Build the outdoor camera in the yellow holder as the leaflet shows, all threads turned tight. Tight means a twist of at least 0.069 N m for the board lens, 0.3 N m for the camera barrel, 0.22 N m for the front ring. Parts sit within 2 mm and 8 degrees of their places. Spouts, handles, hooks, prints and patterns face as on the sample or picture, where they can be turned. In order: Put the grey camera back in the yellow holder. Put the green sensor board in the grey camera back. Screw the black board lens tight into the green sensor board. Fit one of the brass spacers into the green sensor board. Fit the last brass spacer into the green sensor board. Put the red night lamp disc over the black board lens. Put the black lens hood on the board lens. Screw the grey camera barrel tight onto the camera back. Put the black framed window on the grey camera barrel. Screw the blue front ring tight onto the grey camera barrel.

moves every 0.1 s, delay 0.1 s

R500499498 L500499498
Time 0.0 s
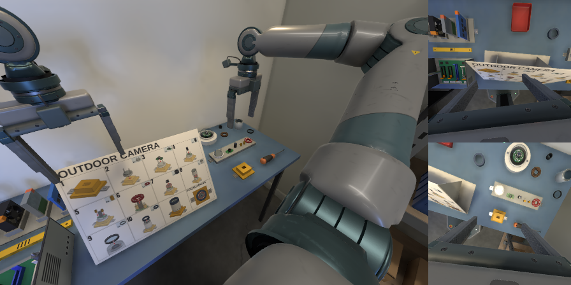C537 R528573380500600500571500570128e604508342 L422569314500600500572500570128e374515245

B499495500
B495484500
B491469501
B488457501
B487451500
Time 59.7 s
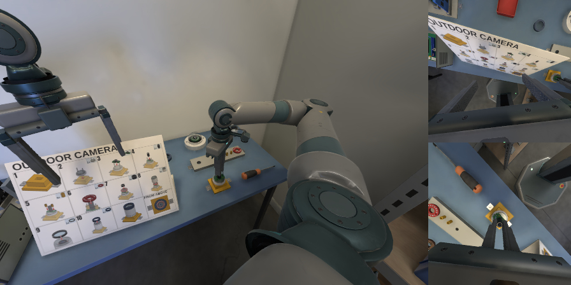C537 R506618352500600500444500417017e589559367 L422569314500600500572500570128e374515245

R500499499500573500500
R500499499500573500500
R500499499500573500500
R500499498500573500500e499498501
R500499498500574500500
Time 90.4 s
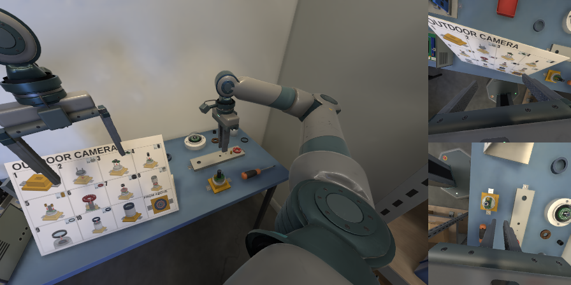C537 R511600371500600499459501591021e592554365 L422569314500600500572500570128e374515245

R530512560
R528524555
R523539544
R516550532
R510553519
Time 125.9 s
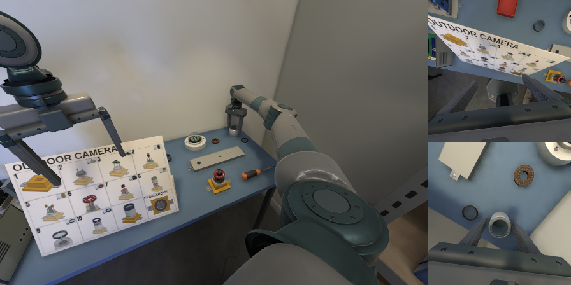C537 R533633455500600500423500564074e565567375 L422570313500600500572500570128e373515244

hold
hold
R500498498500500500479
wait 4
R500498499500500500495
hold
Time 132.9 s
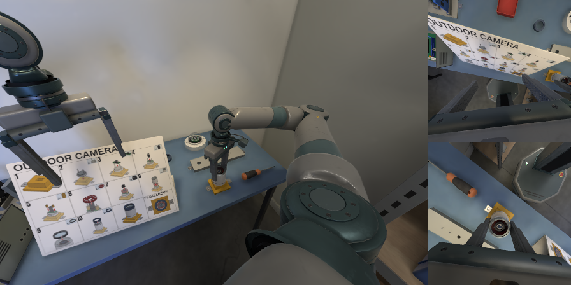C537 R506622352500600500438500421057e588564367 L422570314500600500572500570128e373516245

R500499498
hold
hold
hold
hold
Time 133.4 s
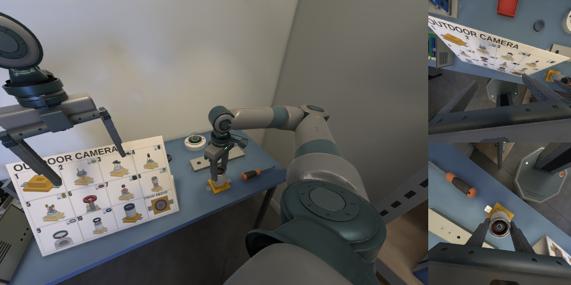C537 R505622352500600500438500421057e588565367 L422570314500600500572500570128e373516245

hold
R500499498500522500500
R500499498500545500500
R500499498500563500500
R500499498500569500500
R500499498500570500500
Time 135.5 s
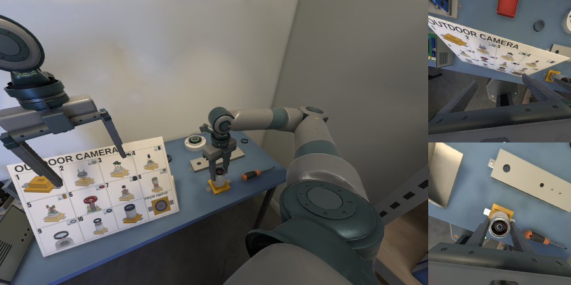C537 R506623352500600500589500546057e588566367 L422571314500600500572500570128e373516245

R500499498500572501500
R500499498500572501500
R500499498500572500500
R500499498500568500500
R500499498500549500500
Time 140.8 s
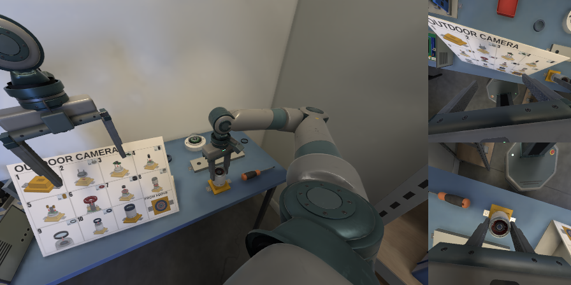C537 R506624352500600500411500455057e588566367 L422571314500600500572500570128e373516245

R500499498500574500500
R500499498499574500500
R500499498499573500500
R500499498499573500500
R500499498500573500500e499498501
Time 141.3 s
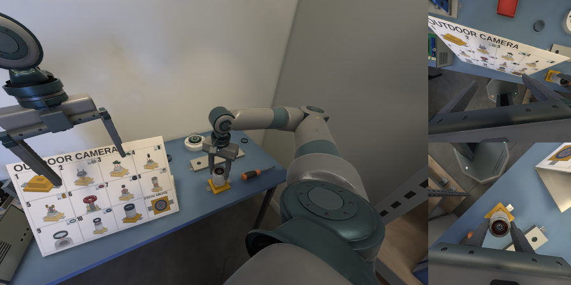C537 R506623352500600500415500553057e588565367 L422571314500600500572500570128e373516245

R500499498500574500500
R500499498500574500500
R500499498499573500500
R500499498499573500500
R500499498500573501500
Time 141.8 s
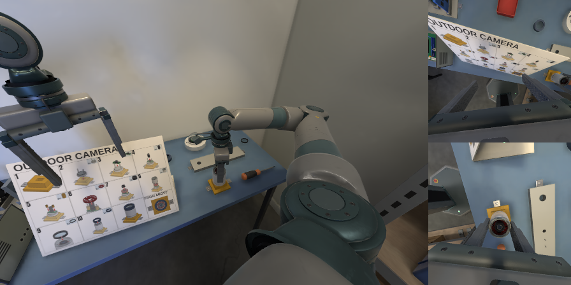C537 R506623352500600500502500600057e588565367 L422571314500600500572500570128e373516245

R500499498500574501500
R500499498500574501500
R500499498499573501500e500499499
R500499498499573500500
R500499498500573500500
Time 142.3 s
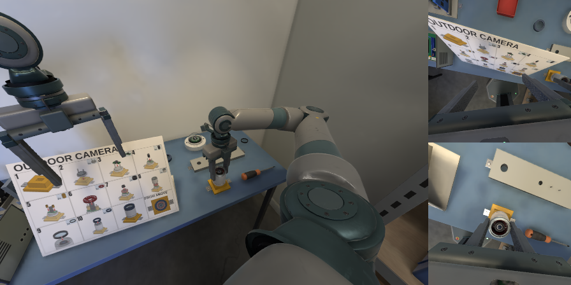C537 R506623352500600500591500541057e588565367 L422571314500600500572500570128e373516245

R500499498500573500500
R500499498500573500500
R500499498500574501500e499497500
R500499498500570501500
R500499498500551500500
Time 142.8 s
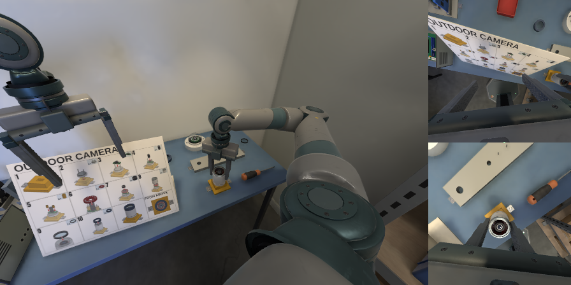C537 R506623352500600500588500452057e588565367 L422571314500600500572500570128e373516245

R500499498500529500510
hold
R500499499
hold
R500499499500496500500
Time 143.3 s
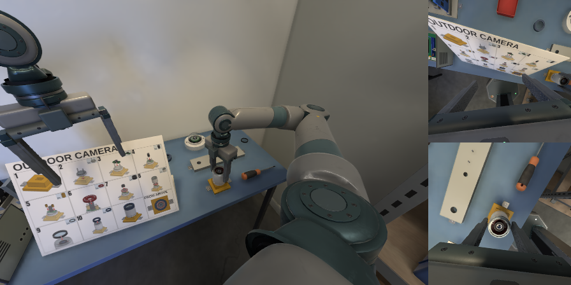C537 R506623351500600500566500425067e588564367 L422570314500600500572500570128e374515245

R500499499500478500500
R500499499500457500500
R500499499500441500500
R500498499500434500500
R500498499500432500500
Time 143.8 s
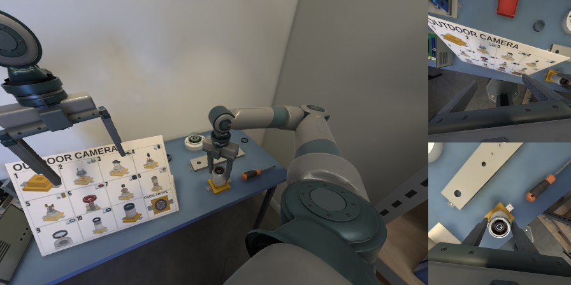C537 R506623352500600500596500471067e588564367 L422570314500600500572500570128e374515245

R500499498500431500500
R500499498500431500500
R500499498501431500500e499499500
R500498499501431500500
R500499499500431500500
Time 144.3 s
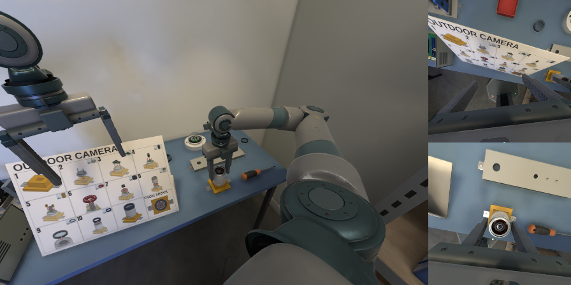C537 R506623352500600500578500562067e588566367 L422571314500600500572500570128e373516245

R500500499500431500500
R500499499500431500500
R500499499500431500500
R500499498500430500500
R500499498500430500500
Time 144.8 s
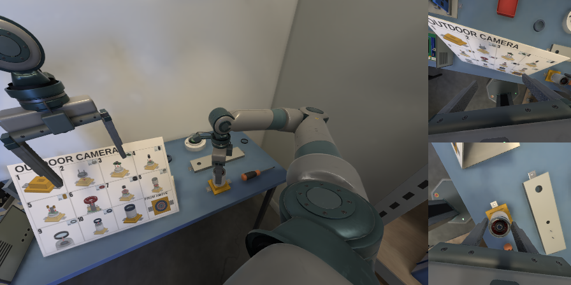C537 R506624352500600500503500600067e588566367 L422572314500600500572500570128e373516245

R500498498501431500500e499499501
R500498499501431500500
R500498499501431500500
R500499499500431500500
R500499499500431500500
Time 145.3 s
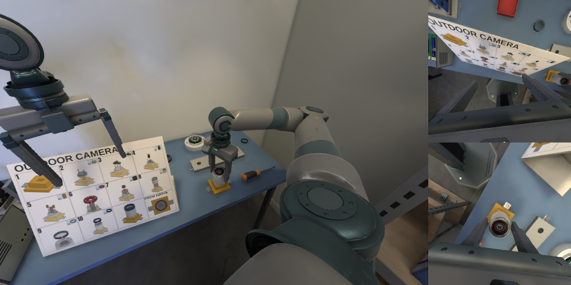C537 R506623352500600500419500558067e588566367 L422571314500600500572500570128e373516245

R500499499500431500500
R500499498500431500500e499499501
R500499498500431500500
R500499498500430500500
R500499499500430500500
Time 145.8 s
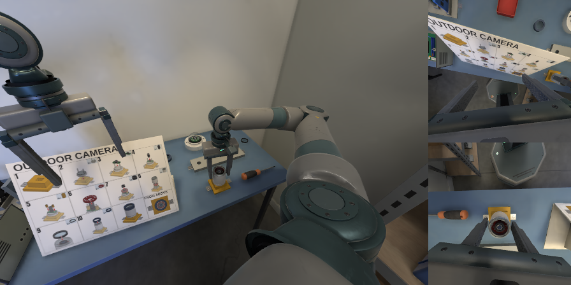C537 R506623351500600500410500457067e588565367 L422570314500600500572500570128e374515245

R500499499500431500500
R500499499500431500500
R500499499500435500500e501499500
R500499499500452500500
hold
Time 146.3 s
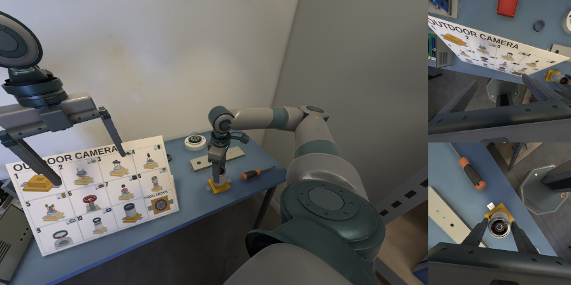C537 R506623352500600500479500402067e588566367 L422571314500600500572500570128e373516245

hold
hold
hold
R500498498500500500486
hold
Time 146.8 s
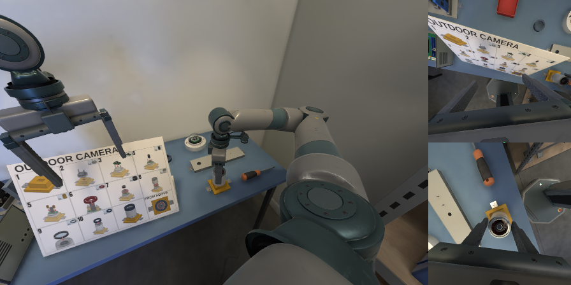C537 R506624352500600500488500401067e588566367 L422571314500600500572500570128e373516245

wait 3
R500499498500500500494
hold
hold
R500499498500522500500
R500499498500545500500
R500499498500564500500
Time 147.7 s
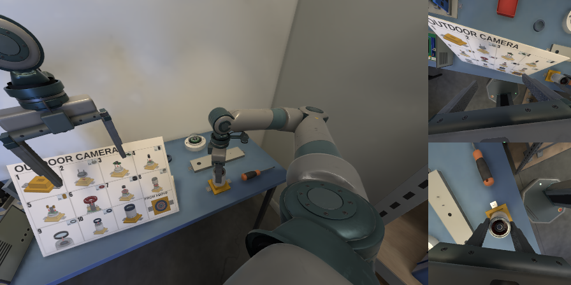C537 R506624352500600500483500401057e588566367 L422571314500600500572500570128e373516245

R500499498500571500500
R500499498500573500500
R500499499500573500500e500497501
R500499499500573500500
R500499499500573500500
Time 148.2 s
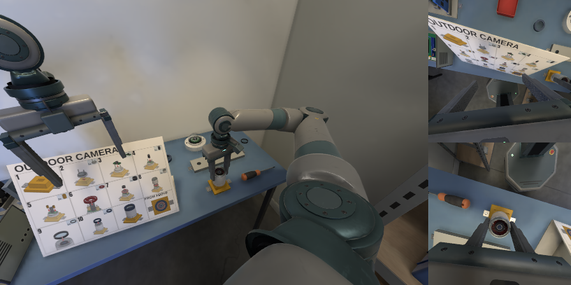C537 R506623352500600500406500465057e588565367 L422571314500600500572500570128e374516245

R500499498500573500500
R500499498500573500500
R500499498500573500500
R500499498500574500500
R500499498500574500500
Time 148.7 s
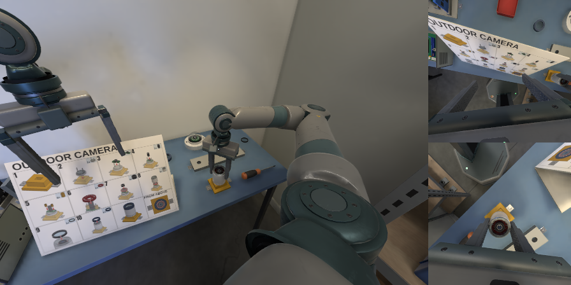C537 R506622352499600500421500562057e589564367 L422569314500600500572500570128e374515245

R500499498500574500500
R500499498500573500500
R500499498499573500500e500499500
R500499498499573500500
R500499498499573500500
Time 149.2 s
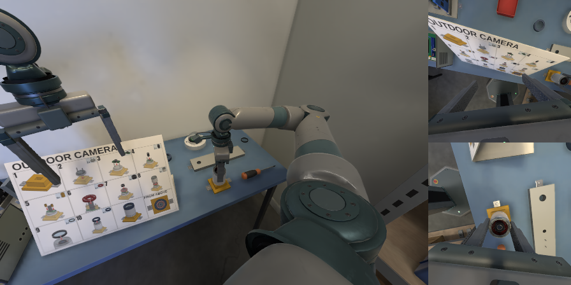C537 R506622352500600501502499600057e588564367 L422570314500600500572500570128e374515245

R500499498499573500500
R500499498499573500500
R500499498499574500500
R500499498500574500500e500498501
R500499498500574500500
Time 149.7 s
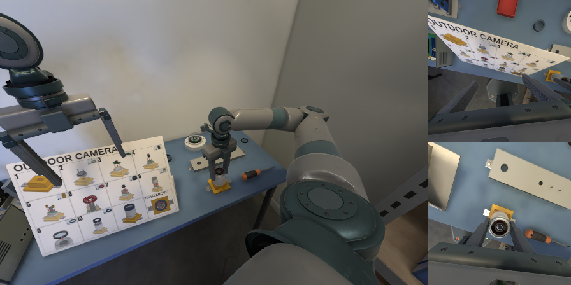C537 R506623352500600500591500541057e588566367 L422571314500600500572500570128e373516245

R500499498500573500500
R500499498500573501500
R500499498500569501500
R500499498500551501500
R500499498500529500511
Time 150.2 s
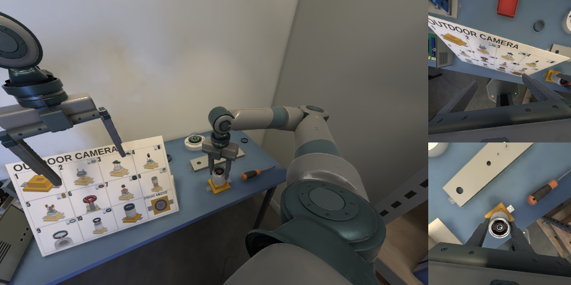C537 R506623352500600501588500453057e588565367 L422570314500600500572500570128e373516245

hold
hold
hold
R500499499500496501500
R500499499500478500500
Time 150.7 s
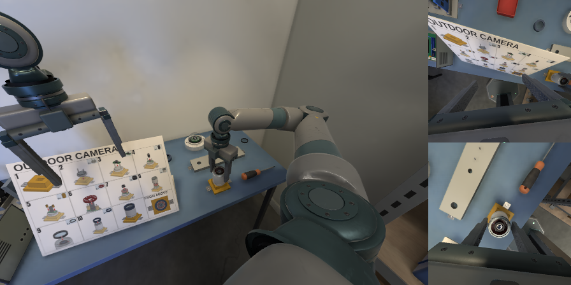C537 R506623352500600500573500432068e588565367 L422570314500600500572500570128e373516245

R500499499500456500500
R500499499500439500500
R500499499500432500500e501499500
R500498498500429500500
R500498498500429500500
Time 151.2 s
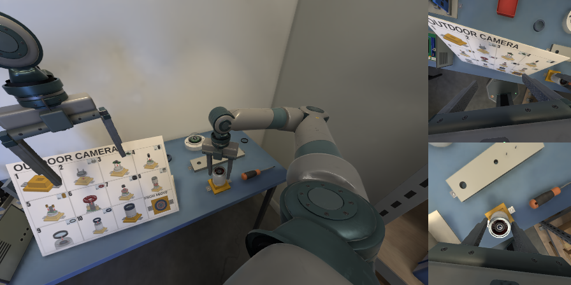C537 R506623352500600500600500492068e589565367 L422571314500600500572500570128e373516245

R500498498500428500500
R500499499500428500500
R500499499501428500500
R500499499501429500500e499498501
R500499499501429500500
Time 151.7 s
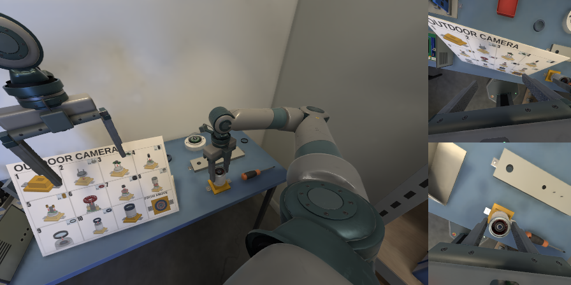C537 R506623352500600500568500574068e589566367 L422571314500600500572500570128e373516245

R500499499500428500500
R500499498500428500500
R500499498500428500500
R500499498501429500500
R500499499501428500500
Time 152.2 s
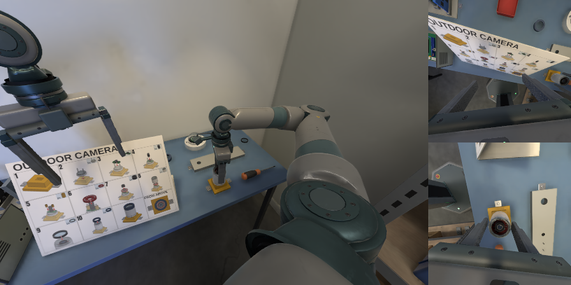C537 R506623352500600500474500597068e589564367 L422570314500600500572500570128e374515245

R500499499501428500500
R500499499500428500500e499499500
R500499499500429500500
R500499499500429500500
R500499498500428500500
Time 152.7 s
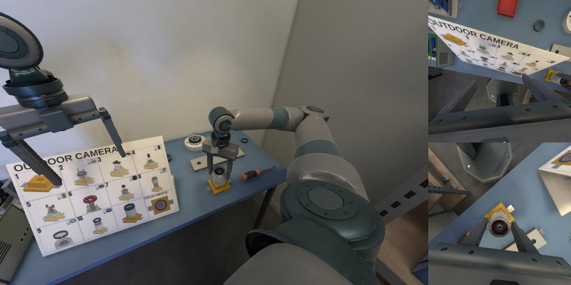C537 R506624352500600500402500521068e588566367 L422571314500600500572500570128e373516245

R500498498501432500500
R500498498501451500500
R500499499500472500500
R500499499500489500500
hold
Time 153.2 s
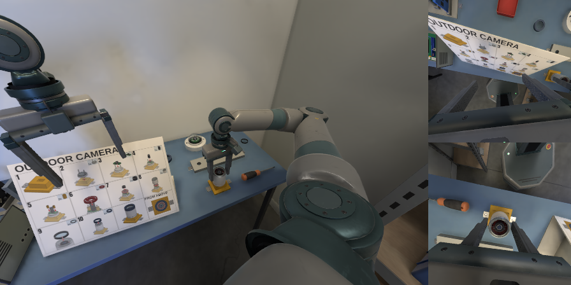C537 R506624352500600500413500450068e588566367 L422571314500600500572500570128e373516245

hold
R500499498500500500485
hold
hold
hold
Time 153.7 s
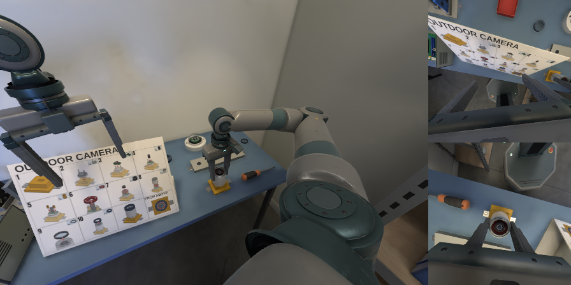C537 R506624352500600500414500449057e588566367 L422571314500600500572500570128e373516245

hold
R500499499500500500494
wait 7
R500500499500521500492
R500500499500541500500
R500500499500558500500e498497501
R500500499500564500500
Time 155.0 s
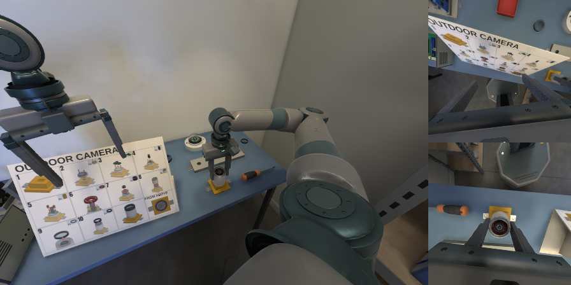C537 R506624352500600500404500472057e588566367 L422571314500600500572500570128e373516245

R500500499500566500500
R500500499500567500500
R500500499500567500500
R500500499500567500500
R500500499500566500500
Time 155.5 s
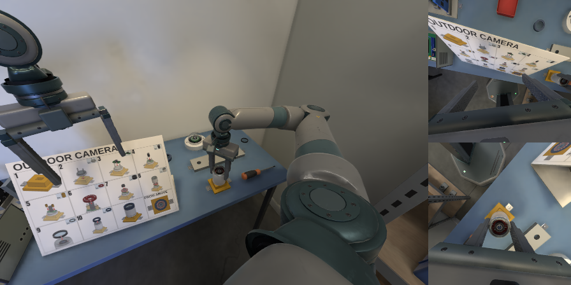C537 R506623352500600500426500567057e589564367 L422570314500600500572500570128e374515245

R500500499500566500500
R500500499500566500500
R500500499500567500500
R500500499500567500500
R500500499500567500500e500499500
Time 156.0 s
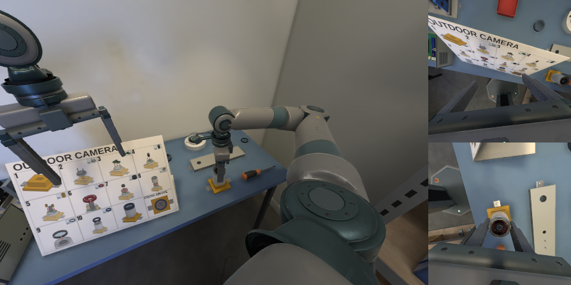C537 R506623352500600500500500600057e588565367 L422570314500600500572500570128e374515245

R500500499500566500500
R500500499500565500500
R500500499500559500500
R500500499500552500500
R500500498500543500500
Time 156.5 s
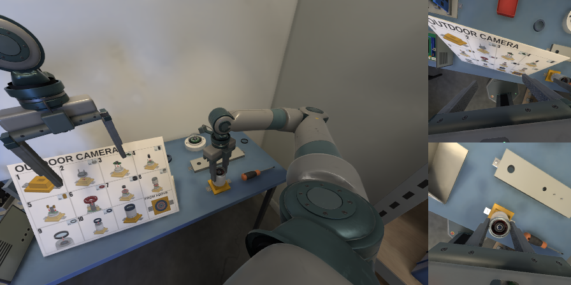C537 R506624352500600500577500563057e588566367 L422571314500600500572500570128e373516245

R500500498500535500500
R500500498500528500500
R500500498500523500500
R500500498500521500500
R500500498500519500500
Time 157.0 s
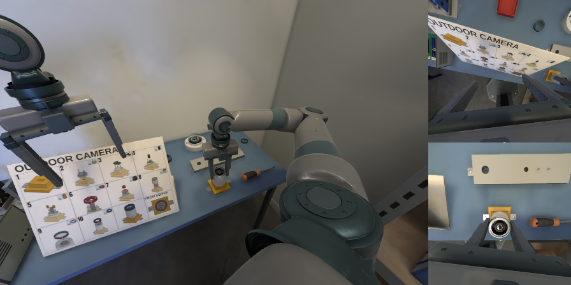C537 R506624352500600500598500521057e588566367 L422571314500600500572500570128e373516245

R500500498500515500500
R500500498500511500500
R500500498500509500500
R500500498500508500500
R500500498500507500500
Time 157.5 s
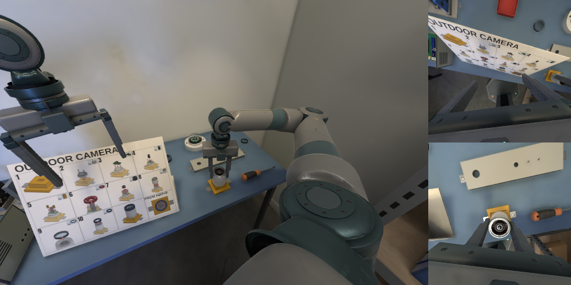C537 R506624352500600500600500506057e588567367 L422571314500600500572500570128e373516245

R500499499500500500500
hold
hold
hold
hold
R500499499500501500514
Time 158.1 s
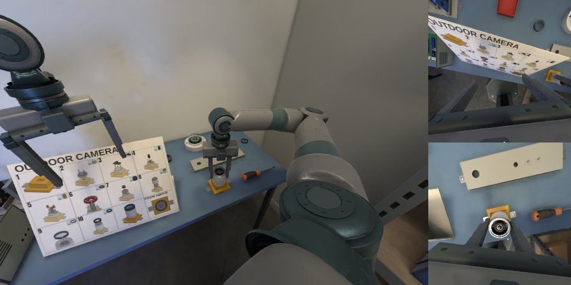C537 R506624352500600500600500507057e588567367 L422571314500600500572500570128e373516245

hold
hold
R500499498
hold
hold
hold
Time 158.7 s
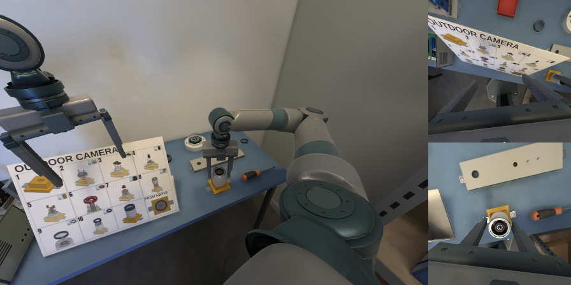C537 R506624352500600500600500506071e588567367 L422571314500600500572500570128e373516245

R500492499
R500483499
R500468499
R501457500
R505450508500497500500
R511452519500493500500
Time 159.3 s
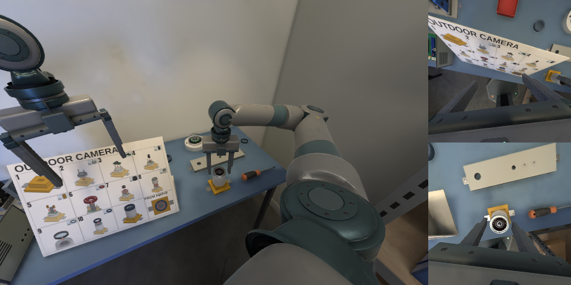C537 R506614352500600500600500506071e587563368 L422571314500600500572500570128e373516245

R519464535500489500500
R527479548500486500500
R531490557501485500500
R533496561501484499500
R533498562501484499500
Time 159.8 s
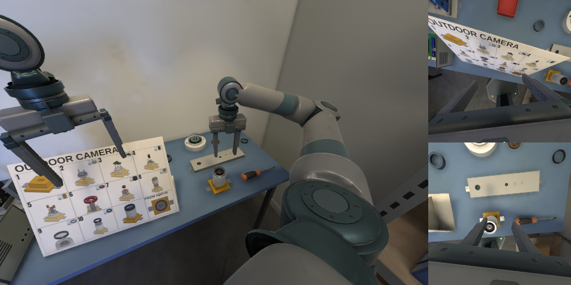C537 R513603366499600499598501520071e595560364 L422571314500600500572500570128e373516245

R533499562501483499500
R533500562501483500500
R534499562501483500489
R534499562502484500500
R533499562502484499500
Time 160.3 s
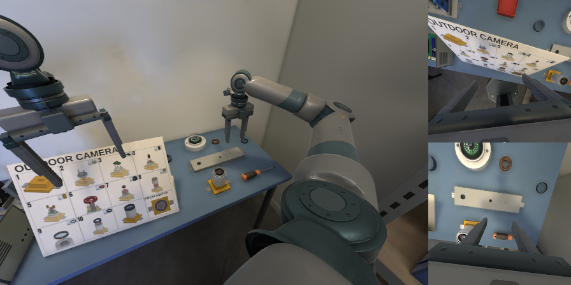C537 R527603394499600499589501545060e601559359 L422571314500600500572500570128e373516245

R533500563502484499500
R532500563502483499500e488501509
R532503562501483500500e485502510
R532508560501483500500e482502512
R529521554502484499500
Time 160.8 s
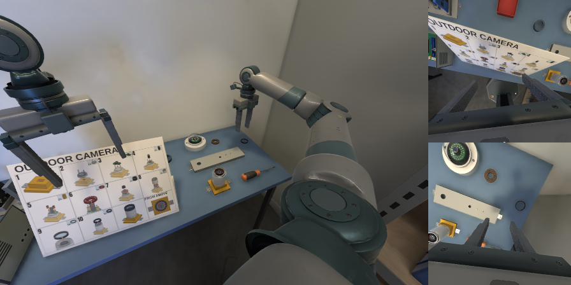C537 R539603417499600499578501562060e599559361 L422571314500600500572500570128e373516244

R524536546502484499500
R518550534502484499500
R512558524502484499500
R507556514502486499500
R504549507502488499500
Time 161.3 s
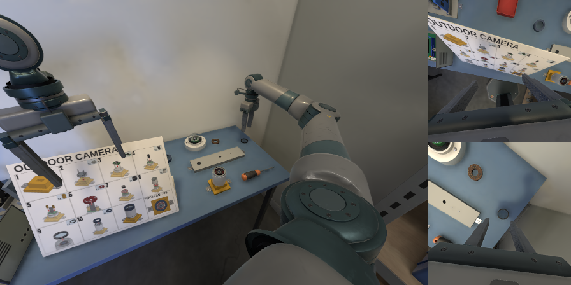C537 R549620436500600499561501580060e593563364 L422571314500600500572500570128e373516244

R502537502501492500500
R501526499
R500514499
hold
hold
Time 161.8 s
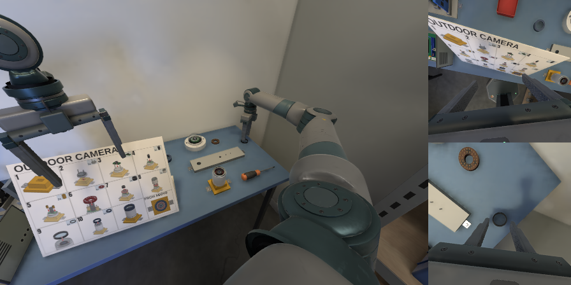C537 R550633437500600500553500585060e593566364 L422571313500600500572500570128e373516244

hold
R500499498
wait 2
R499502499
R499506499
R499511499
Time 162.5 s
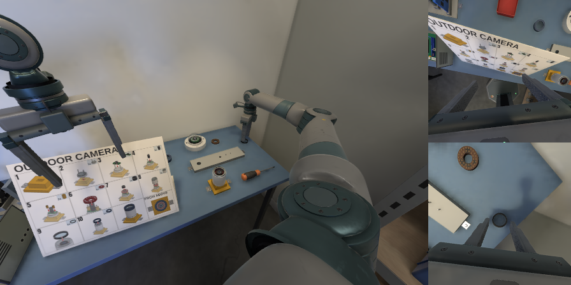C537 R550634437500600500553500585060e593566364 L422571314500600500572500570128e373516244

R499514499
R499513499500499500500
R500509498
R500505498
R500501499
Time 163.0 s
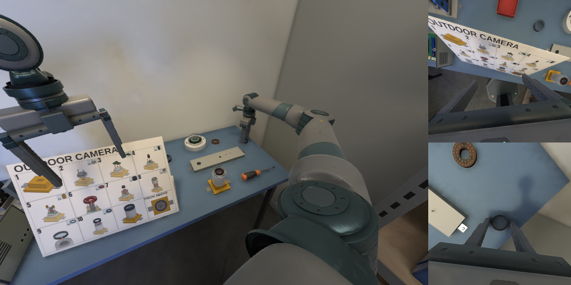C537 R549639437500600500553500585060e593568364 L422571314500600500572500570128e373516244

hold
hold
R500498499501500500484
hold
R500498498
hold
